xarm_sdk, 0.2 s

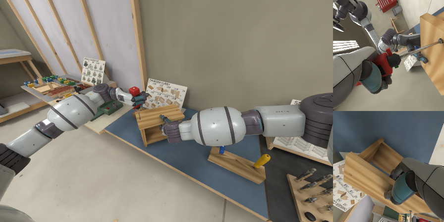R 717 228 968, 74 67 1, 2 -1 -100, 11, tips 20 41 152, 29 73 154, 5 73 154. L 704 303 1130, 72 -69 -6, 69 72 -11, 0, tips 12 -56 140, 27 -38 131, 8 -44 97. Base. Head 18 37. Camera 201 27 1449, 76 25 -60, 31 -95 0
right.set_servo_cartesian([717.0, 228.1, 968.2, -89.3, -1.1, -48.0])
right.set_gripper_position(81)
right.move_thumb(20.0, 41.1, 152.1)
right.move_index(28.9, 72.8, 154.3)
right.move_middle(4.7, 73.0, 153.9)
left.set_servo_cartesian([704.4, 303.2, 1130.3, -119.4, 82.9, -163.3])
left.set_gripper_position(0)
left.move_thumb(12.2, -55.9, 140.4)
left.move_index(27.3, -38.1, 130.8)
left.move_middle(7.6, -43.5, 97.0)
base.move(0.0, 0.0, 0.0)
head.move(18.2, 36.9)

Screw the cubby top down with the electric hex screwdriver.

right.set_servo_cartesian([719.5, 228.0, 968.2, -89.3, -0.9, -48.1])
right.set_gripper_position(0)
right.move_thumb(28.5, 75.9, 137.3)
right.move_index(29.3, 46.9, 142.5)
right.move_middle(6.2, 59.1, 147.1)
left.set_servo_cartesian([704.4, 298.8, 1122.2, -123.8, 83.1, -169.1])
left.move_thumb(17.4, -74.9, 132.8)
left.move_index(26.8, -34.6, 127.8)
left.move_middle(8.5, -38.5, 92.6)
base.move(0.2, 0.0, 0.0)
